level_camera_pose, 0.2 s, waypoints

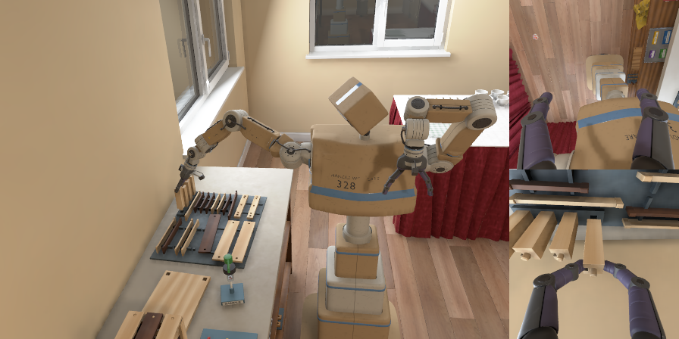R -439 1108 1754, -50 86 8, -20 -2 -98, 21, tips 0 -19 145, 0 19 145. L 475 832 1223, 0 100 0, -99 0 16, 126, tips 0 75 146, 0 -74 147. Base. Camera 1271, -3 50 86, 100 6 0
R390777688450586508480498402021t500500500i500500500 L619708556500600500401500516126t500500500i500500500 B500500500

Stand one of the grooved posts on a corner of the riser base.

R390777688450586508480498402006t500527486i500461478
